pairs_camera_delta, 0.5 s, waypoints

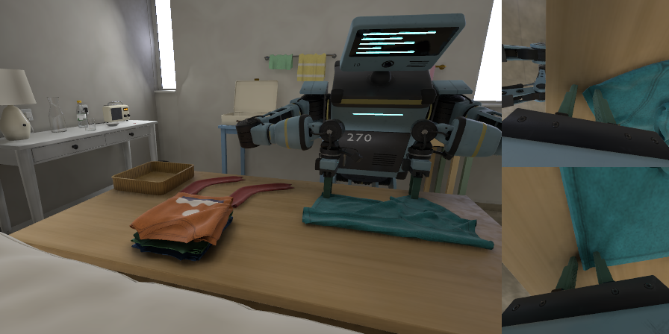R 256 86 948, -1 97 25, -39 22 -89, 30. L 539 87 940, -1 97 25, -33 23 -91, 30. Base. Camera 354, 0 -96 -27

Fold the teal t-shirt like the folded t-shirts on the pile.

R: position x=-1 y=+3 z=-2 rotation rx=+0.3 ry=+0.0 rz=+0.1 grip=-7 | L: position x=-1 y=+2 z=-3 rotation rx=-0.2 ry=+0.0 rz=+0.1 grip=-8 | base forward=+0 left=+0 turn_left=+0.0
